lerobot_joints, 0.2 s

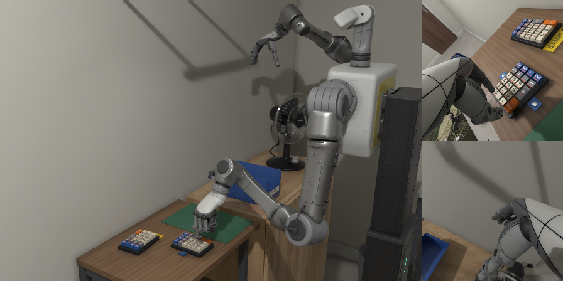R joints 76 77 -35 134 83 -101 76, 536 -257 1382, 0 0 -100, 100 -6 0, 104, tips 9 -10 133, 25 112 135, 7 113 135, -11 113 131. L joints -5 16 -16 118 -18 -109 86, 421 367 872, -2 -9 -100, -24 -97 9, 21, tips 14 -25 134, 16 -77 135, 7 -47 80, -11 -44 71. Torso joints 860. Base. Camera -365 1536 1647, 52 -80 -30, -83 -55 1
{"right_j1.pos": 75.9, "right_j2.pos": 76.6, "right_j3.pos": -34.7, "right_j4.pos": 134.5, "right_j5.pos": 83.1, "right_j6.pos": -101.3, "right_j7.pos": 75.5, "right_grip.pos": 100, "right_thumb_x.pos": 8.8, "right_thumb_y.pos": -10.0, "right_thumb_z.pos": 133.1, "right_index_x.pos": 24.9, "right_index_y.pos": 112.3, "right_index_z.pos": 134.9, "right_middle_x.pos": 6.5, "right_middle_y.pos": 112.7, "right_middle_z.pos": 135.3, "right_ring_x.pos": -11.4, "right_ring_y.pos": 113.2, "right_ring_z.pos": 131.3, "left_j1.pos": -4.6, "left_j2.pos": 16.1, "left_j3.pos": -15.6, "left_j4.pos": 117.9, "left_j5.pos": -18.5, "left_j6.pos": -109.2, "left_j7.pos": 85.8, "left_grip.pos": 20, "left_thumb_x.pos": 14.3, "left_thumb_y.pos": -24.8, "left_thumb_z.pos": 134.4, "left_index_x.pos": 16.4, "left_index_y.pos": -77.0, "left_index_z.pos": 135.5, "left_middle_x.pos": 6.6, "left_middle_y.pos": -47.2, "left_middle_z.pos": 80.3, "left_ring_x.pos": -10.6, "left_ring_y.pos": -43.7, "left_ring_z.pos": 71.3, "t1.pos": 859.6, "forward.pos": 0.0, "left.pos": 0.0, "turn_left.pos": 0.0}

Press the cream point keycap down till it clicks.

{"right_j1.pos": 75.8, "right_j2.pos": 76.6, "right_j3.pos": -34.8, "right_j4.pos": 134.5, "right_j5.pos": 83.0, "right_j6.pos": -101.2, "right_j7.pos": 75.6, "right_grip.pos": 100, "right_thumb_x.pos": 8.8, "right_thumb_y.pos": -9.9, "right_thumb_z.pos": 133.1, "right_index_x.pos": 24.9, "right_index_y.pos": 112.2, "right_index_z.pos": 134.9, "right_middle_x.pos": 6.5, "right_middle_y.pos": 112.7, "right_middle_z.pos": 135.4, "right_ring_x.pos": -11.4, "right_ring_y.pos": 113.0, "right_ring_z.pos": 131.4, "left_j1.pos": -7.1, "left_j2.pos": 26.1, "left_j3.pos": -14.6, "left_j4.pos": 125.0, "left_j5.pos": -9.5, "left_j6.pos": -101.6, "left_j7.pos": 73.6, "left_grip.pos": 34, "left_thumb_x.pos": 12.8, "left_thumb_y.pos": -14.4, "left_thumb_z.pos": 134.4, "left_index_x.pos": 16.3, "left_index_y.pos": -87.5, "left_index_z.pos": 135.5, "left_middle_x.pos": 6.3, "left_middle_y.pos": -46.7, "left_middle_z.pos": 79.9, "left_ring_x.pos": -10.6, "left_ring_y.pos": -43.7, "left_ring_z.pos": 71.4, "t1.pos": 860.3, "forward.pos": -0.1, "left.pos": 0.0, "turn_left.pos": 0.0}
